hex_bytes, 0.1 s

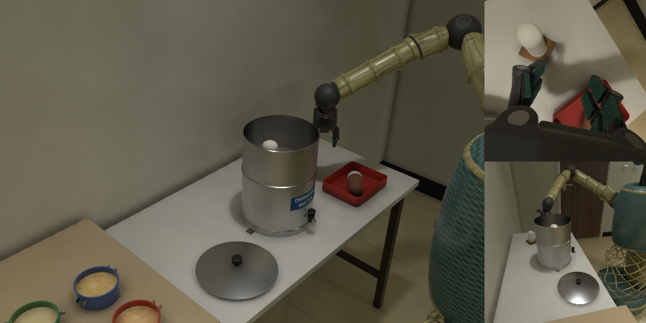R 303 940 1695, 6 92 38, 99 -2 -12, 73. Camera 1093, 0 52 85, 100 -1 0

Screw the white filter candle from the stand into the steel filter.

8B77198117FD6D7803531
